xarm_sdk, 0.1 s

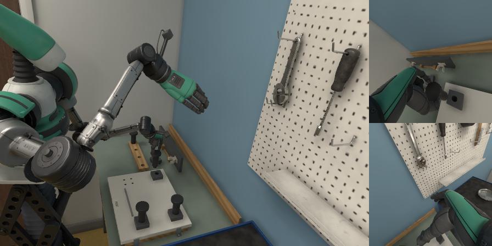R 535 -109 575, 34 66 -67, 82 -56 -13, 96, tips 15 -12 123, 21 106 124, 4 106 125, -13 107 122, -28 104 102. L 464 227 139, -1 -1 -100, -49 -87 1, 31, tips 15 -15 124, 15 -78 125, 7 -45 63, -10 -43 56, -22 -42 51. Base. Camera 384 -870 852, 17 88 -44, 98 -13 11
right.set_servo_cartesian([535.3, -108.8, 575.1, -169.2, -46.8, 47.7])
right.set_gripper_position(850)
right.move_thumb(14.9, -12.0, 123.1)
right.move_index(21.1, 105.7, 124.2)
right.move_middle(3.9, 106.3, 125.3)
right.move_ring(-12.5, 106.7, 121.6)
right.move_little(-28.1, 104.4, 102.2)
left.set_servo_cartesian([463.5, 226.6, 138.8, 179.4, 0.1, -29.7])
left.set_gripper_position(276)
left.move_thumb(15.2, -15.2, 124.2)
left.move_index(15.4, -77.6, 125.2)
left.move_middle(6.7, -45.1, 63.1)
left.move_ring(-10.0, -42.7, 56.0)
left.move_little(-21.8, -41.8, 50.9)
base.move(0.0, 0.0, 0.0)

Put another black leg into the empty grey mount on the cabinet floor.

right.set_servo_cartesian([535.1, -108.8, 575.3, -169.2, -46.9, 47.7])
left.set_servo_cartesian([471.8, 203.9, 132.4, 179.4, -0.3, -29.9])
left.set_gripper_position(142)
left.move_thumb(16.5, -36.1, 120.2)
left.move_index(17.4, -56.6, 121.2)
left.move_middle(6.7, -44.6, 63.5)
left.move_ring(-10.2, -42.1, 56.3)
left.move_little(-21.2, -41.3, 50.8)
base.move(0.0, 0.2, 0.0)
